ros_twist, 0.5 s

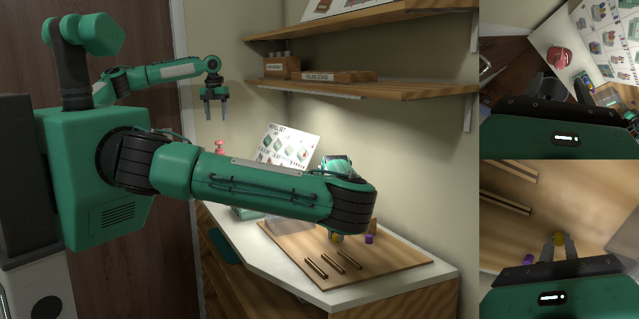R 601 -361 827, -1 -1 -100, -10 100 -1, 21. L 699 252 1129, 1 -1 -100, 33 -94 1, 64. Base. Camera -316 -936 1347, 67 70 -25, 71 -70 -6

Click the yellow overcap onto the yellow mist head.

right_twist: {linear: {x: 0.001, y: 0.004, z: 0.044}, angular: {x: 0.00, y: 0.00, z: 0.00}}
right_gripper: {position: 0.000}
left_twist: {linear: {x: 0.000, y: 0.000, z: 0.000}, angular: {x: 0.00, y: 0.00, z: 0.00}}
left_gripper: {position: 0.064}
cmd_vel: {linear: {x: 0.000, y: 0.000}, angular: {z: 0.000}}
